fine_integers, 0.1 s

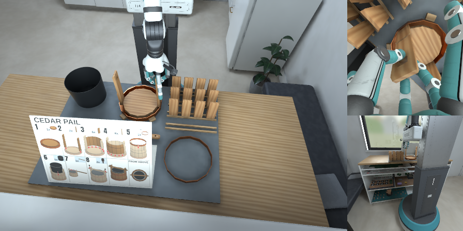R 526 64 1026, 0 -1 -100, -7 -100 1, 6, tips 0 -13 146, 89 -29 145, 6 8 147, -6 8 146, -100 -32 140. Base. Camera 1164 150 1704, -56 -1 -83, -3 100 2
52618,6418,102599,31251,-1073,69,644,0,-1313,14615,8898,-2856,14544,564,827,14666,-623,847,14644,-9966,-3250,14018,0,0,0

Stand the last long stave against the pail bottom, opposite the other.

52605,6365,101869,31255,-1075,85,0,0,246,13637,8884,-2845,14553,-173,-453,13766,203,-282,13741,-9967,-3245,14038,0,-3,-1
